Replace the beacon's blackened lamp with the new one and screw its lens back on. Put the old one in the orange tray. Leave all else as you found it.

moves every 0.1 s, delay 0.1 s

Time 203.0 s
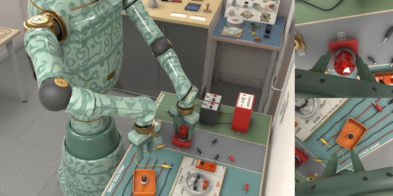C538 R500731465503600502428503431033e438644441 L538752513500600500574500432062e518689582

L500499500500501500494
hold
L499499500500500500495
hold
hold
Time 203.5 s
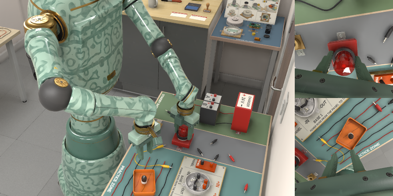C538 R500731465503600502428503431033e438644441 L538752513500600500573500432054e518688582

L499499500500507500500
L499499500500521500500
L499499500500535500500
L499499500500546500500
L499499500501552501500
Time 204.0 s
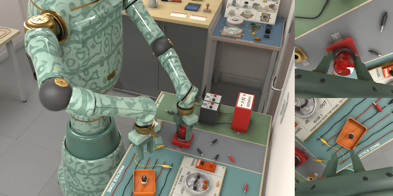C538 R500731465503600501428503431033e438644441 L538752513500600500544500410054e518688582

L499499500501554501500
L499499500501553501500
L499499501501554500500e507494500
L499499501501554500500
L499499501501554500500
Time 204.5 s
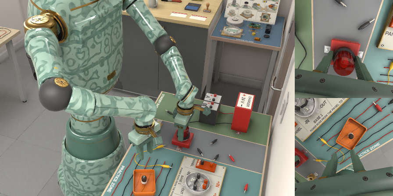C538 R500731465503600502428503431033e438644441 L538752513500600499449500414054e521686583

L499499501501554500500
L499499501501554500500
L499499500502554500500
L500499501501553500500
L500499500501554500500
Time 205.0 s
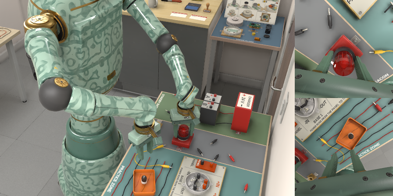C538 R500731465503600501428503431033e438644441 L538752513500600500400500497054e523684583

L500499501501554500500
L500499500500554500500
L500499500500554500500
L500499500500554500500
L500499500500554500500
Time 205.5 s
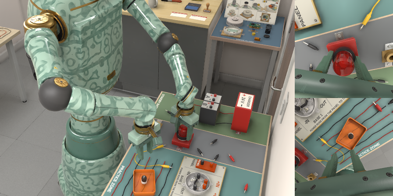C538 R500731465503600501428503431033e438644441 L538752513500600500443500582054e524683583

L500499500501553500500e505495499
L500499500501553501500
L500499500501554501500
L500499500501554500500
L500499500501554500500
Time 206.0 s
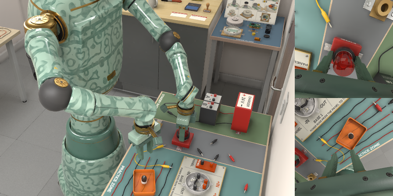C538 R500731465503600501428503431033e438644441 L538752513500600500538501593054e526681583

L500499500501554500500
L500499500501554499500
L500499500500554499500
L500499500500548499500
L500499500501538500500
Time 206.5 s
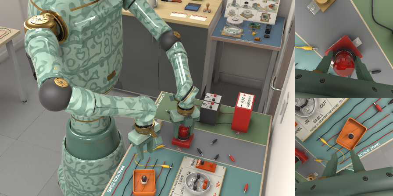C538 R500731465503600501428503431033e438644441 L538752513500600500598500520055e527680583

L500500500501525500500
L500500501499493500500
hold
hold
hold
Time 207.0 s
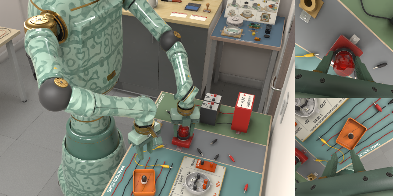C538 R500731465503600501428503431033e438644441 L538753513499600499600501506054e527680583

hold
L500499500501502499490
L500499500501505499500
L500499500500508499500
L500499500500509499500
hold
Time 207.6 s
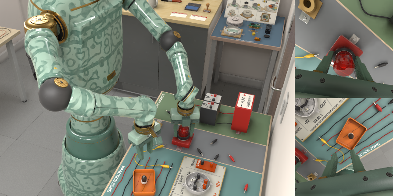C538 R500731465503600502428503431033e438644441 L538753513500600500600501503053e527680583

hold
L500499500500504499522
hold
hold
hold
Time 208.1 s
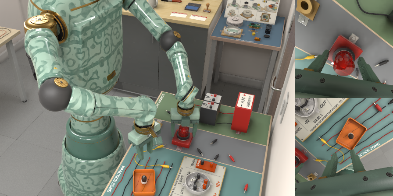C538 R500731465503600502428503431033e438644441 L538752512500600500600500498075e527680583

hold
L499495501
L499488501
L500477500
L500468501
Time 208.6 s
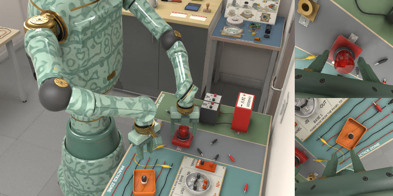C538 R500731465503600502428503431033e438644441 L538750513501600499600499496075e528680584

L500461506
L501460514
L504467529
L506477541
L507485542
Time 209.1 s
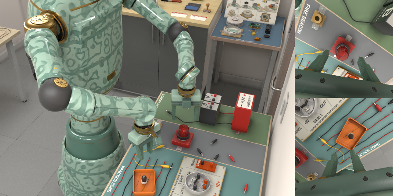C538 R500731465503600502428503431033e438644441 L539732519501600499600499496075e537674592

L506489536
L504492526501500501500
L502495516
L501498508
L500499503
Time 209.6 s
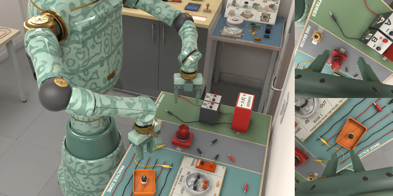C538 R500731465503600502428503431033e438644441 L542726535501600499600499496075e542671608

hold
hold
hold
hold
hold
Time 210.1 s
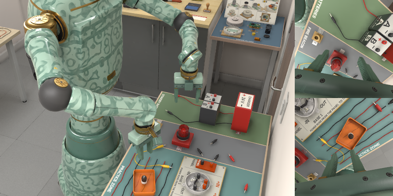C538 R500731465503600502428503431033e438644441 L542726536500600500600500496075e543671609

hold
hold
hold
hold
hold
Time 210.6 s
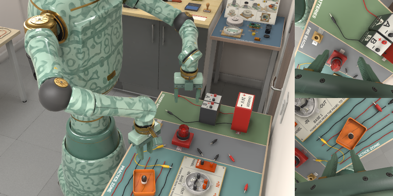C538 R500731465503600501428503431033e438644441 L542726536500600500600500496075e543671609

done
